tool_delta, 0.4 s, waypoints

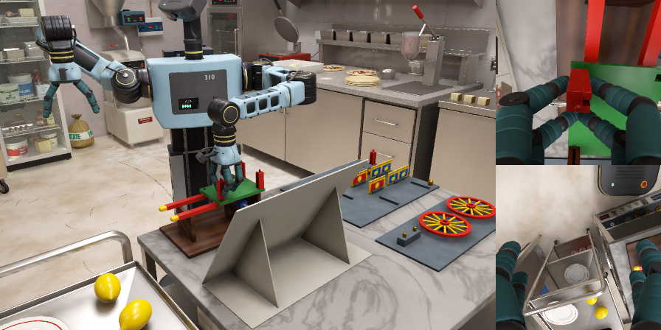R -510 281 1164, 0 100 0, 96 0 28, 112, tips 19 -66 131, 19 66 131, -19 66 131, -19 -66 131. L -70 495 1068, 0 100 -2, -62 1 79, 12, tips 18 14 130, 19 -14 131, -19 -5 129, -19 5 129. Base. Camera 645, -1 37 93, 100 2 0

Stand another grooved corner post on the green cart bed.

R500500500 L500500509500500500488t500487495i500526486m500518490r500482490 B500500500
